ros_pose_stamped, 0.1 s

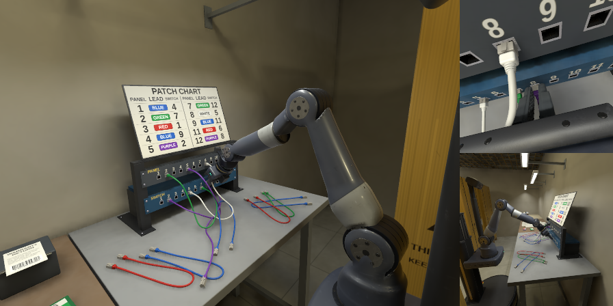R 689 -44 946, 69 0 -73, 0 -100 1, 10. Base. Camera -25 585 1298, 66 -71 -22, -74 -68 -3
pose: {position: {x: 0.6891, y: -0.0443, z: 0.9457}, orientation: {x: 0.930, y: 0.002, z: 0.369, w: 0.002}}
gripper: {position: 0.0104}
base: {forward: 0.0000, left: 0.0000, turn_left: 0.000}

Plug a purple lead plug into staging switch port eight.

pose: {position: {x: 0.7011, y: -0.0438, z: 0.9472}, orientation: {x: 0.927, y: 0.002, z: 0.374, w: 0.001}}
gripper: {position: 0.0000}
